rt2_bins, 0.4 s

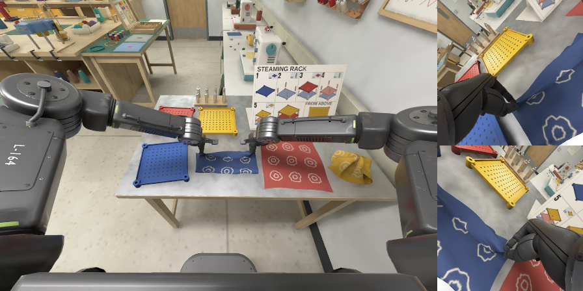R 532 -140 46, -16 -1 -99, 99 6 -16, 0, tips 7 33 105, 14 41 105, 5 38 53, -8 36 47, -18 35 43. L 532 72 45, -15 1 -99, -99 5 15, 0, tips 13 -33 105, 14 -44 106, 5 -38 52, -9 -36 47, -18 -35 43. Base. Head 0 50. Camera 132 0 565, 64 0 -77, 0 -100 0

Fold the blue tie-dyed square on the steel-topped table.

0 129 128 125 128 127 128 254 128 128 128 128 128 128 128 128 128 128 128 128 128 128 128 129 128 125 128 127 128 254 128 128 128 128 128 128 128 128 128 128 128 128 128 128 128 128 128 128 128 128
